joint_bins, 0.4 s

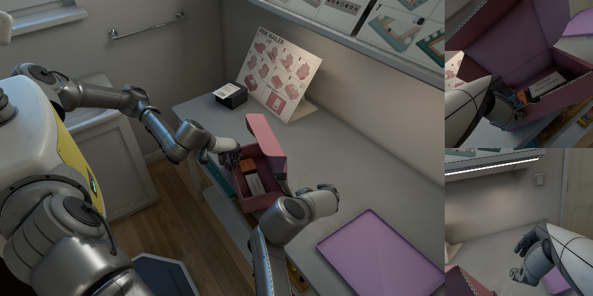R joints 29 72 -56 125 4 -46 134, 622 -255 989, 38 60 -70, 87 -50 4, 32, tips 15 27 134, 25 75 135, 6 75 136, -11 75 131. L joints 40 35 -74 120 7 -84 80, 543 41 860, 7 -1 -100, -98 16 -7, 0, tips 17 -41 134, 24 -52 134, 7 -56 135, -11 -58 132. Torso joints 773. Base. Camera 212 -545 1637, 32 63 -71, 86 -51 -7

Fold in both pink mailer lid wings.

113 96 135 137 91 84 165 79 128 128 128 128 128 128 128 128 128 128 128 128 130 117 131 117 126 107 147 0 126 142 138 130 121 133 128 124 131 128 125 129 128 128 128 128
